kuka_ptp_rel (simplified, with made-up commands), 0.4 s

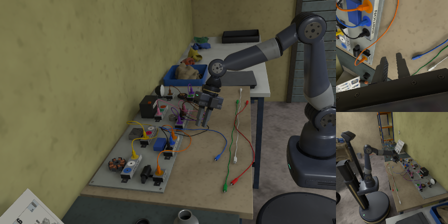R joints -10 21 85 23 55 50, 532 159 126, 27 38 -88, -71 -54 -45, 21. Torso joints 392. Base. Camera 372 1089 684, 26 -85 -46, -96 -24 -11

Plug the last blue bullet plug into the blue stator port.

PTP_REL {A1 2.59, A2 -2.96, A3 6.05, A4 8.17, A5 0.40, A6 7.65}
